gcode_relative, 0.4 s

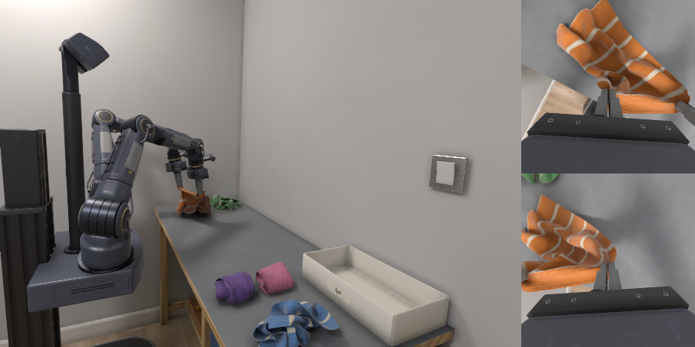R 453 205 932, 17 13 -98, 32 -94 -7, 3. L 391 374 936, 16 -8 -98, 47 -87 15, 2. Base. Camera 87 -1167 1231, 44 89 -14, 90 -44 4

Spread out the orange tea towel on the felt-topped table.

T1 G91 G1 X11.2 Y-53.3 Z39.7 A1.5 B-1.8 C-5.2 S2.6
T2 G91 G1 X23.8 Y-46.4 Z36.5 A-0.4 B-3.6 C-1.9 S2.0
